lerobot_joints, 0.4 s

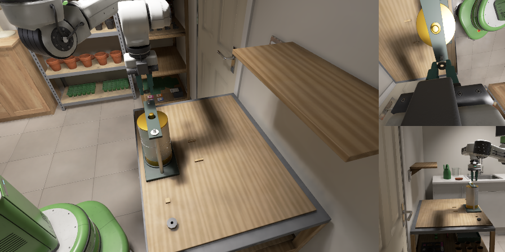R joints -20 100 86 138 -100 -85 1, 505 -188 288, 0 0 -100, -87 49 0, 22. Torso joints 513. Base. Camera 203 -724 658, 50 54 -67, 72 -69 -2
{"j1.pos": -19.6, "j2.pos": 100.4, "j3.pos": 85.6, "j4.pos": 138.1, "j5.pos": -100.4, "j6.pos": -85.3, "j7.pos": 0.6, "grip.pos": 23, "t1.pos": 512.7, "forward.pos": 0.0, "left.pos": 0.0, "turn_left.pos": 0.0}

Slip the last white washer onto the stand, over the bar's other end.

{"j1.pos": -18.9, "j2.pos": 98.7, "j3.pos": 88.6, "j4.pos": 138.2, "j5.pos": -97.1, "j6.pos": -84.5, "j7.pos": 0.0, "grip.pos": 0, "t1.pos": 512.7, "forward.pos": 0.0, "left.pos": 0.0, "turn_left.pos": 0.0}
